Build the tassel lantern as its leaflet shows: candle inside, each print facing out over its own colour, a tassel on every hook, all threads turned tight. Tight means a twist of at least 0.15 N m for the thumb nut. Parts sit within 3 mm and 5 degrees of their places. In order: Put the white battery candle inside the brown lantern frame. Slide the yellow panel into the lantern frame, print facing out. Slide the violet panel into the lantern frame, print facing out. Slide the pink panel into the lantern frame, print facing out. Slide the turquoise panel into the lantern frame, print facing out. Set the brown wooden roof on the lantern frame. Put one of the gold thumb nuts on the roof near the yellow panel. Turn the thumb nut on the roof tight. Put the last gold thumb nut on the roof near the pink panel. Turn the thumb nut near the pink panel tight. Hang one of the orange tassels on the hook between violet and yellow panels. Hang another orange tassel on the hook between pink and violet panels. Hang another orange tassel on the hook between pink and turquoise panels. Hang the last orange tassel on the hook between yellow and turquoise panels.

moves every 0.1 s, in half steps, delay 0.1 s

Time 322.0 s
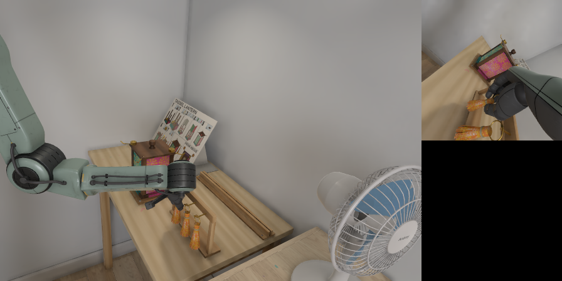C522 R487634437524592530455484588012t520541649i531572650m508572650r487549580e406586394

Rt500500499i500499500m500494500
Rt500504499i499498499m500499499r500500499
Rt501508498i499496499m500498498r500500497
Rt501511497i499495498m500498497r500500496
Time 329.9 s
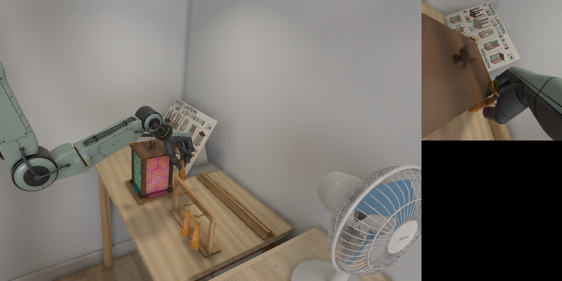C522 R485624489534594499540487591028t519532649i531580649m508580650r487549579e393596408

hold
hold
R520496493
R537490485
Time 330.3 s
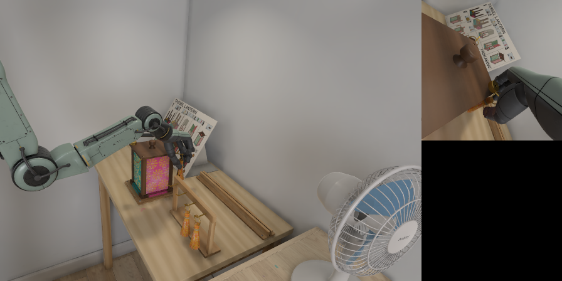C522 R485624489534594499540487591028t519532649i531580649m508580650r487548580e393596408

R546474480
R542460473498498498500t500502500m500499500
R519458451497490485500i499501500
R493470426495480473500t500506499i499499500m500498499r500500499
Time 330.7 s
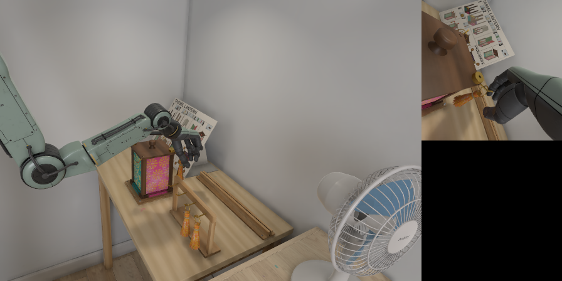C522 R494618485535594499539487591028t519533649i531580649m508580650r487548580e399594410

R480480411494472464500t500501500i500498500m500499500r499500500
R477486404495470462500t500502499i500500501r500500499
R480494409494474464500t500498501r500500501
R483500418496476467500t500499500i500501500
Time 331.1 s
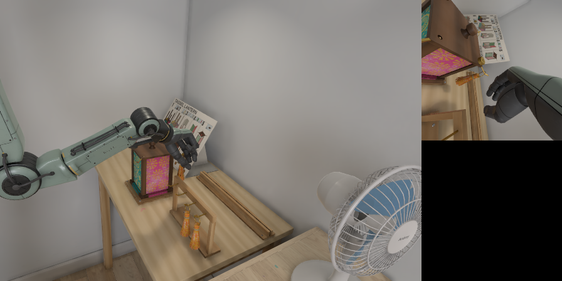C522 R492612467556583505517483597023t519536648i531579650m508578649r486548579e386598399

R484504422496476469500i500498499
R484506422493476470500i500498500
R484506422493478470500t500499500
R485510424495478471500
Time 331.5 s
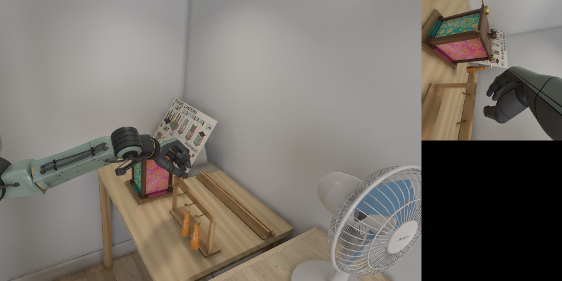C522 R489612450573567515495484599024t519535648i531579650m508578650r486548580e372598393

R485516426495478471500
R487518426495480471500
R487524426495478471500
R487532424493478470500
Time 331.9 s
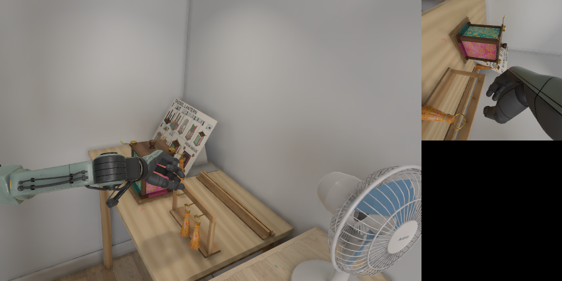C522 R486613434583549526475490596024t519535648i531578650m508578650r486548580e365598394

R490544435494482477500
R494558456497488485500
R496560479497494493500
R497552493498498498500
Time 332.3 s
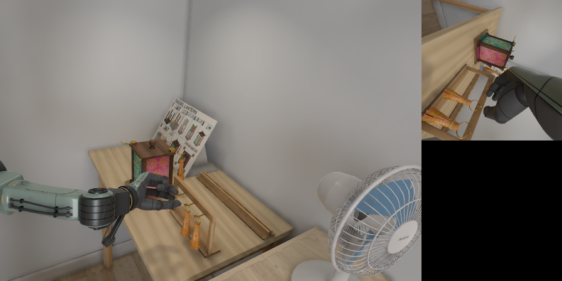C522 R484622420586535537461499592024t519534648i531578650m508578650r486548580e366598396

R500534500
R500516500
hold
hold
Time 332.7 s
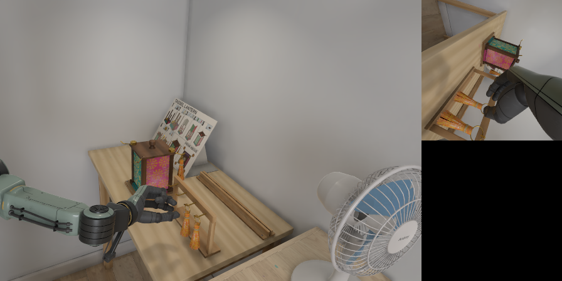C522 R484629420586533538460500592024t519534648i531578650m508578650r486548580e367598396

hold
R504518503
R509538504
R519542508
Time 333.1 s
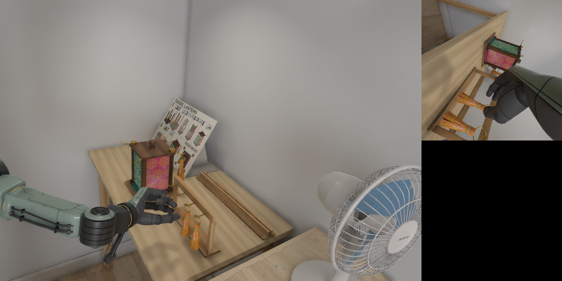C522 R485632420586534538460500592024t519534648i531578650m508578650r486548580e367598396

R526534511
R530522514
R530510514
R526504511
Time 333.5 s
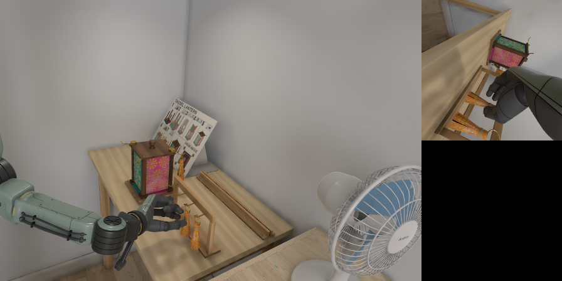C522 R491639423586534538460500592024t519534648i531578650m508578650r486548580e372598394

R521502508
hold
R504498501
R500498500
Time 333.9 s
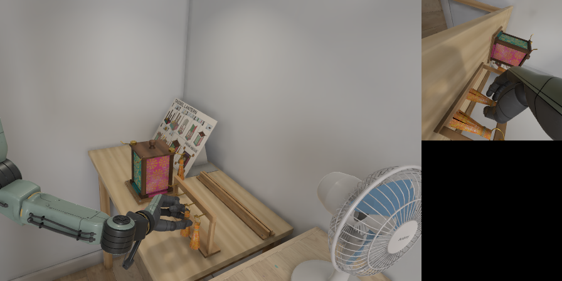C522 R494639424586534537460500592024t519534648i531578650m508578650r486548580e376598393

hold
Rt500501500i500497500m500499500
Rt500504500i500494500m500495500
hold
Rt500504500i500494499m500495500
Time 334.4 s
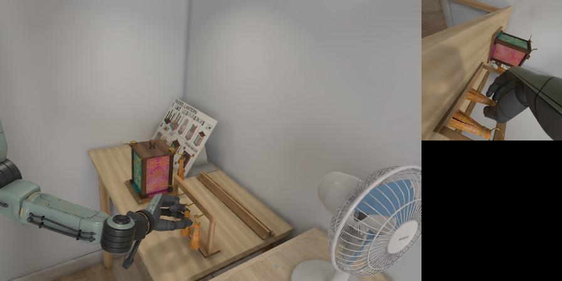C522 R494639424586534537460500592021t519536648i531575650m508577650r486548580e376598393

Rt500504500i500494499m500495500
Rt500499500i500496500m500495500
Ri500501500m500495500
Rt501503499i500499499m500500499r500500499
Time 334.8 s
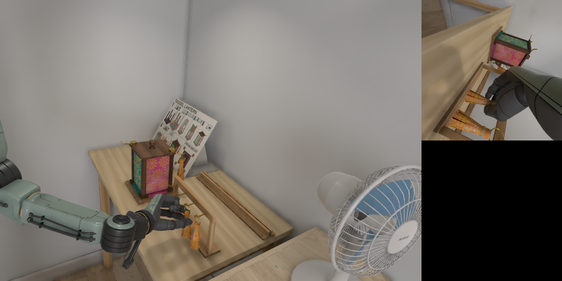C522 R494639424586534537460500592014t519538649i531570650m508571650r486548580e376598393

Rt501509498i499497499m500500499r500500498
Rt501513497i499495499m500498498r500500496
Rm500496498
Ri499494498r500500496
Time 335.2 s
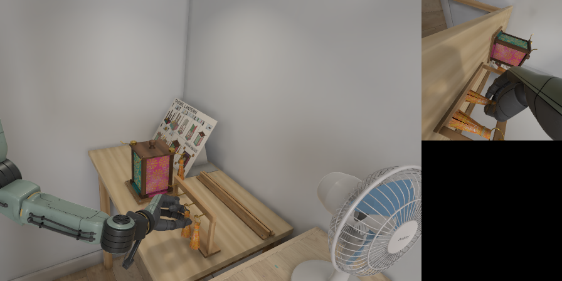C522 R494639424586534537460500592012t519539648i531570650m508571650r486548578e376598393

Rt501509498r500500497
Rr500500497
Rr500501497
R500498500
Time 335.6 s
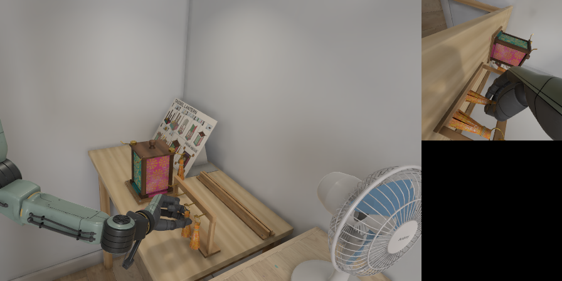C522 R494639424586534537460500592011t519540648i531570650m508570649r486548574e376598393

R498490500r500501497
R492480497
R484478489r500501497
R475482483
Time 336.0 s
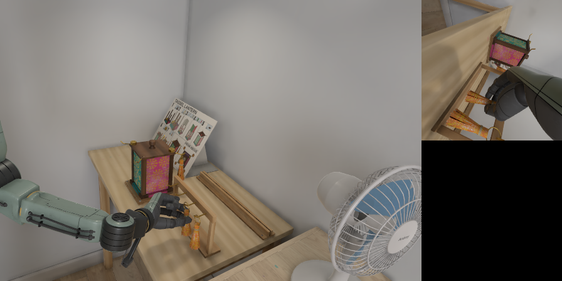C522 R493637424586534537460500592011t519540649i531570650m508570649r486550570e375598393

R461484483500496500500
R449482489500492500500r500501498
R438482515500480500500
R434480541500466500500
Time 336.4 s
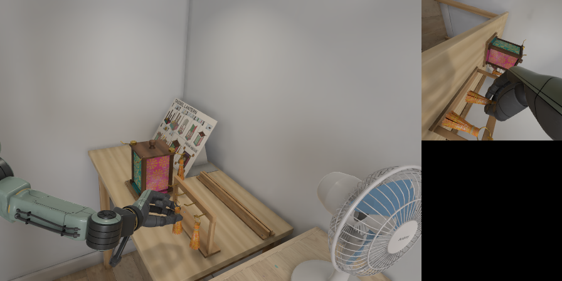C522 R485633420585534540458500591011t519540649i531570650m508570649r486551568e369598395

R431480554500458500500
R430480558500458500500
R430480560502456500500
R428480560502456500500
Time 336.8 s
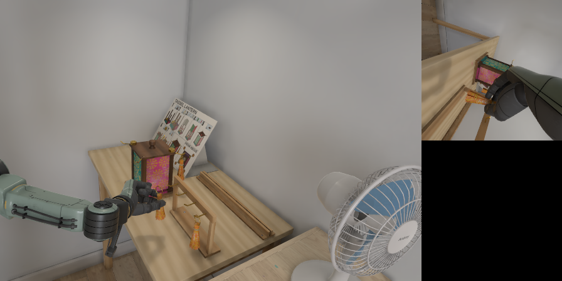C522 R469628431571534561435501576011t519540649i531570650m508570649r486551567e367598395

R430478560500456500500
R432480561500456500500
R439482554502460500500
R449486547502468500500
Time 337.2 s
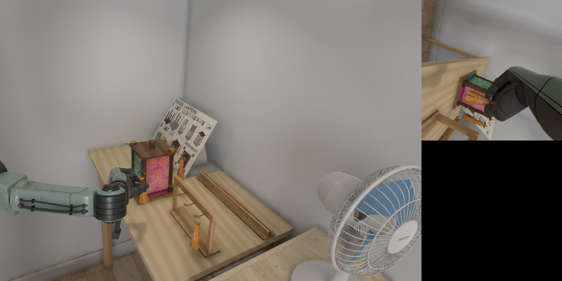C522 R453624445549534580414501552011t519540649i531570650m508570649r486551567e367598394

R470494541502480500500
R488500532500490500500
R499502518500494500500
R501502506
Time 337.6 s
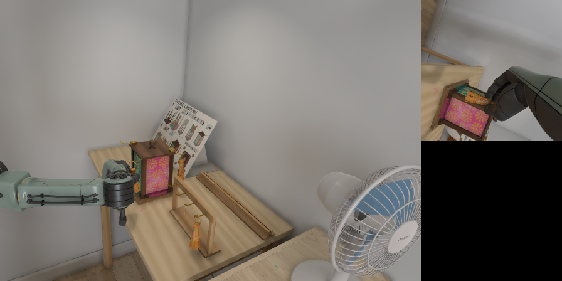C522 R445622454536534587407501538011t519540649i531570650m508570649r486551567e368598393

hold
hold
R499498506499506504500
R499498514497514508500
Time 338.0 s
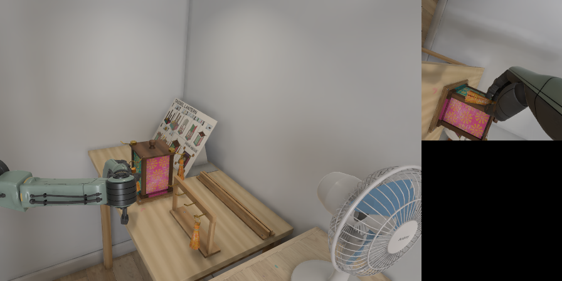C522 R445623455535534587407500537011t519540649i531570650m508570649r486551567e369598393

R500500522494520509500
R502500525494522509500
R501504527495516507500
R503510527497508504500
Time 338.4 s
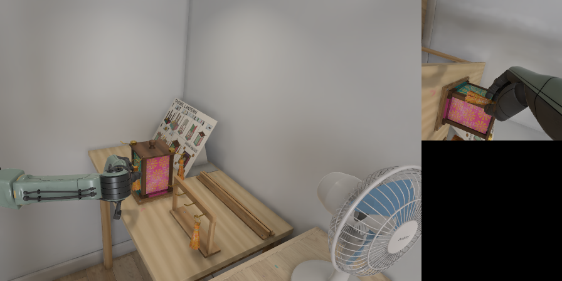C522 R446623459543540581413496549011t519540649i531570650m508570649r486551567e364598392

R505514519
R502516509
R501516504
R500514502
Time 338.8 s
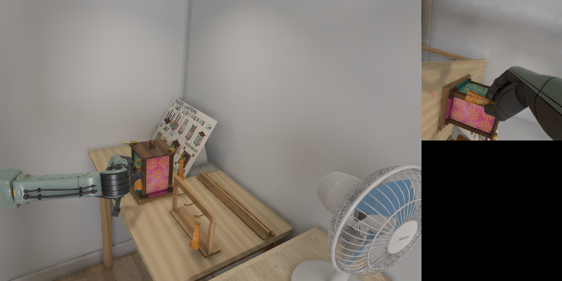C522 R447626463546542579415495552011t519540649i531570650m508570649r486551567e363598392

hold
hold
hold
Rt501505499i500497499m500498500
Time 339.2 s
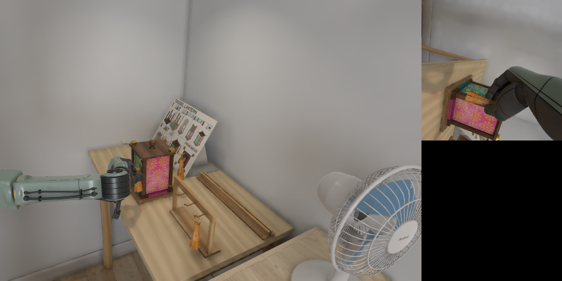C522 R447628464546542579415495552011t519540649i531570650m508570649r486551567e363598392

Rt501500500i500500501m500499500
Rt500499500i500501500m500501500
hold
Rt500499499i500501499m500501499
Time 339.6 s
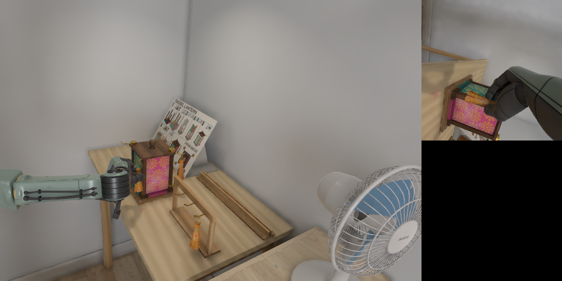C522 R446628464546542579415495552014t519538649i531570650m508571650r486551567e363598392

Rt500499500i500502500m500502500
Rt500495500i500506500m500505500r500500501
Rt500494500i500508500m500507500r500498506
Rt501496500m500506500r500497509
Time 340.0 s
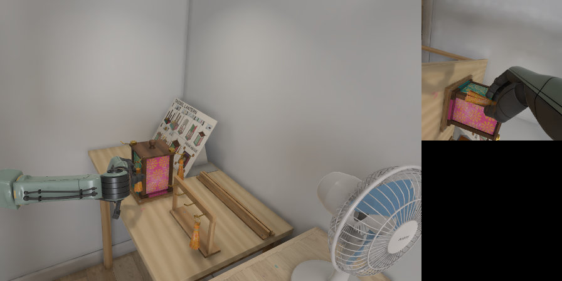C522 R446628464546542579415495552020t519535649i531574650m508575649r486551567e363598392

Rr500498509
Rr500499506
Rr500500504
hold
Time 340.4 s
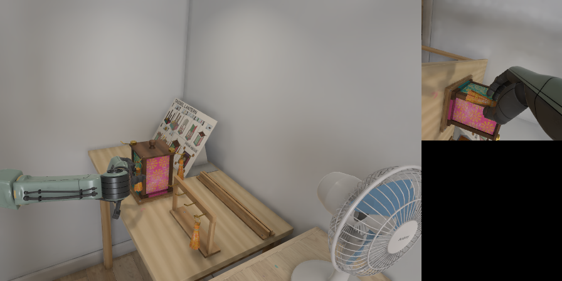C522 R446628464546542579415495552028t520532649i531579650m509579649r486548578e363598392

hold
R502502500502496498500t500501500r500500501
R502502500503490494500t500505500i500498500m500499500r500500499
R504502501505484493500t500501500i500499500r500500501
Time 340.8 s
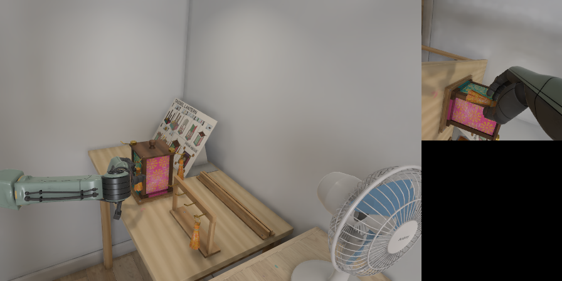C522 R447628464544540580413496550027t520533649i531579650m509579649r486548579e364598392

R504502503506480491500t500502500
R504500503505482493500t500499500i500499500r500500501
R502500502503488494500
R500500500
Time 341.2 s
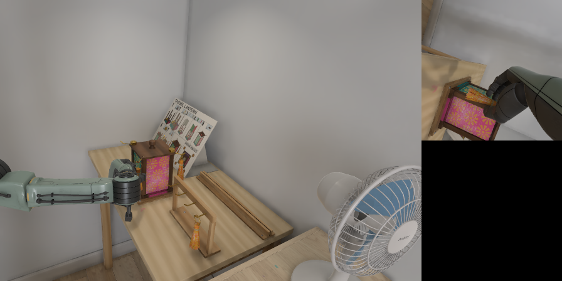C522 R447628464536534587408499538024t520535649i531578650m508578649r486548580e370598393

hold
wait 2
Rt500501500i500499500m500499500
Rt500504500i500495500m500496500
hold
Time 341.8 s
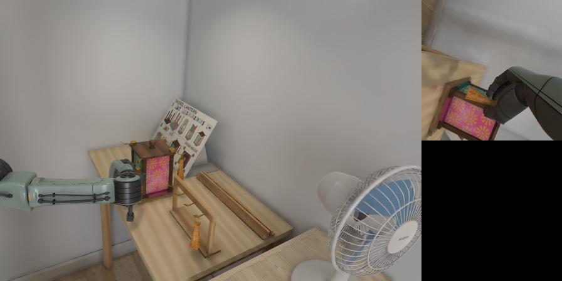C522 R447628464535534587407500537024t520535649i531577650m508578649r486548580e371598393

Rt500504500i500495500m500496500
Rt500504500i500495500m500496500
Rt500501500i500495500m500496500
Rt500499500i500500499m500496501
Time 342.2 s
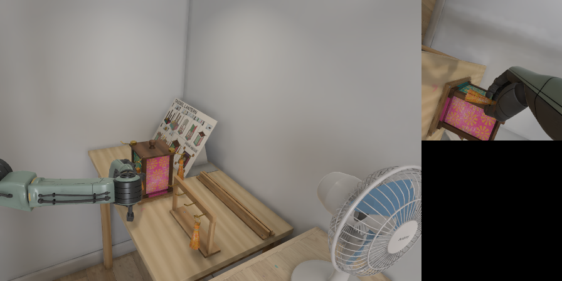C522 R447628464535534587407500537015t520538649i531572650m508573649r486548580e371598393

Ri500501499m500496500
Rm500495500
Rt500502499m500499499
Rt500506499i499499500m499499499r500500499
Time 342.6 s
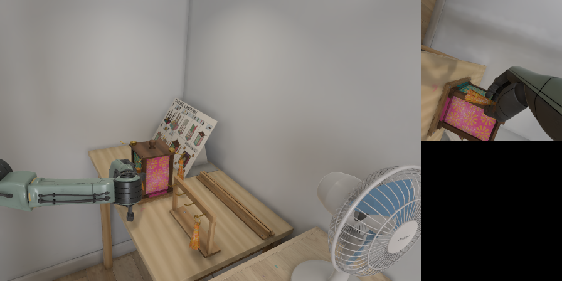C522 R447628464535534587407500537015t519537649i531572650m509569650r486548580e371598393

Rt501510497i499497499m499497498r500500496
Rt501511497i499495499m499495498
Rm500495498r500500496
Rr500500497
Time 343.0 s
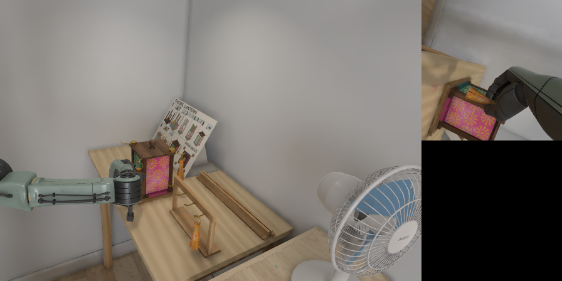C522 R447628464535534587407500537011t520540648i531572650m508569650r486548577e371598393

Rr500500497
Rt500509498r500500497
Rr500501497
R500500500496504497500
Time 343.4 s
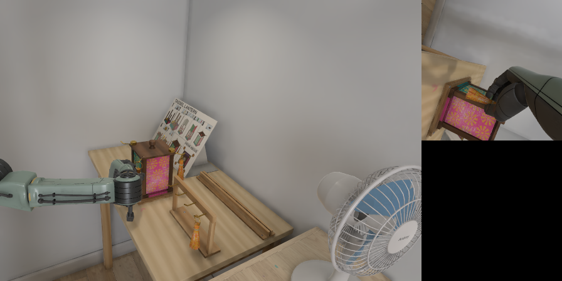C522 R447628464535534587407500537011t520540648i531571650m508568649r486548573e371598393

R498500500491510496500r500501497
R496498501489510496500
R498498502491510496500r500501497
R500500500494506497500
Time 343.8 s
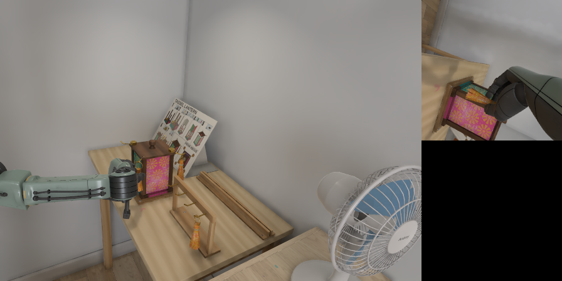C522 R447628464540538583409504542011t519540648i531571650m508568649r486550570e368598392

hold
Rr500501499
hold
Rt501506498m500497499
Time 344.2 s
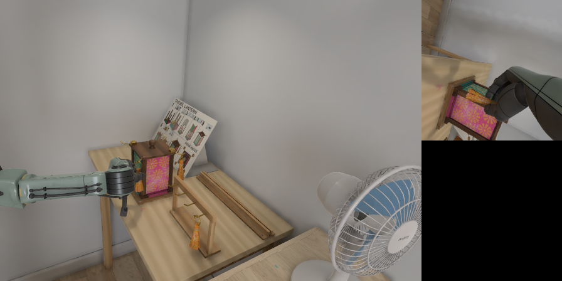C522 R447628464543539581411507544010t519540648i531571650m508568649r486551567e366598392

Rt500502500i500499500m500499500
R500500500t500499500i500501500m500501500r500499501
hold
Ri500501500m500501500
Rt500499500i500502500m500501500
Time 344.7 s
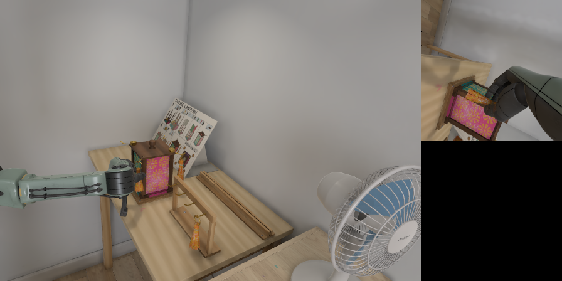C522 R447628464543539581411507544013t518538649i531572650m508569650r486551568e366598392

Rt500497500i500504500m500503500
Rt501493500i500507500m500509500r500499503
Rt501494500m500509500r500499506
Rt501497500r500499507
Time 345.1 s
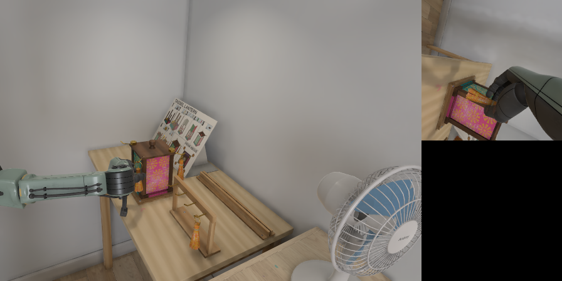C522 R447628464543539581411507544020t519535649i531576650m508573650r486550569e366598392

Rr500499507
Rt500501500r500499505
Rr500500504
Rr500500502
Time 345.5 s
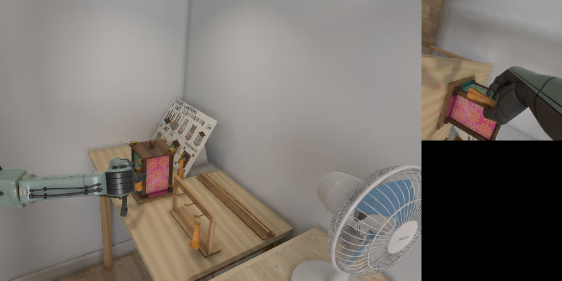C522 R447628464543539581411507544028t519532649i531579650m508580650r486548577e366598392

hold
hold
hold
hold
